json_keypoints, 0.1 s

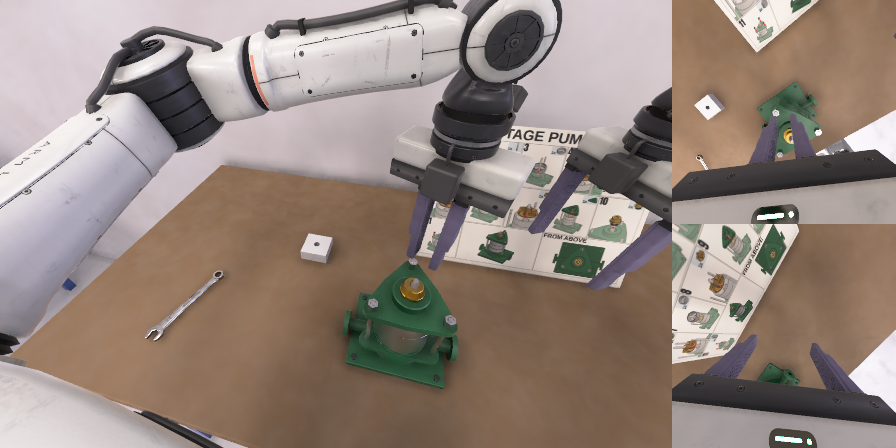R 522 -201 180, 0 1 -100, -84 -55 0, 100. L 430 0 192, 0 0 -100, -33 -95 0, 23. Base. Head 21 43. Camera 148 30 481, 69 26 -68, 36 -93 0
{"right": {"points": [522.3, -201.2, 300.1, 572.4, -167.5, 180.3, 472.2, -233.5, 180.0]}, "left": {"points": [429.1, 0.2, 311.6, 422.6, -20.5, 191.7, 436.6, 20.3, 191.6]}, "base": [0.0, 0.0, 0.000], "head": [0.366, 0.743]}

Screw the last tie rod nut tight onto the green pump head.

{"right": {"points": [522.1, -201.2, 299.5, 572.2, -167.6, 179.6, 472.0, -233.5, 179.3]}, "left": {"points": [414.0, -11.1, 323.6, 415.0, -35.3, 203.7, 414.1, 12.8, 203.6]}, "base": [0.0, 0.1, 0.000]}
